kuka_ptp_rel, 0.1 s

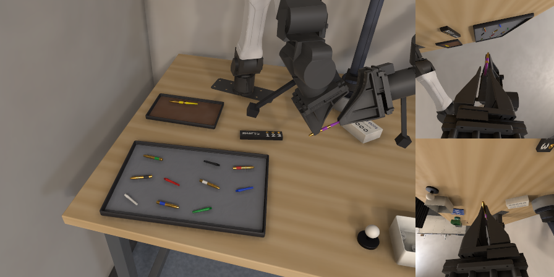R joints 36 11 95 64 58 -85, 317 -44 916, -20 52 -83, -84 -53 -12, 5. L joints 51 -24 150 -17 78 -29, 280 9 933, 43 -84 -32, 87 29 40, 16. Camera 958 11 1398, -69 -33 -64, -43 90 0

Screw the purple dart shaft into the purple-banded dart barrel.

R: GRIP(0.6)
L: PTP_REL {A1 0.00, A2 0.00, A3 0.00, A4 -0.47, A5 2.98, A6 12.52}
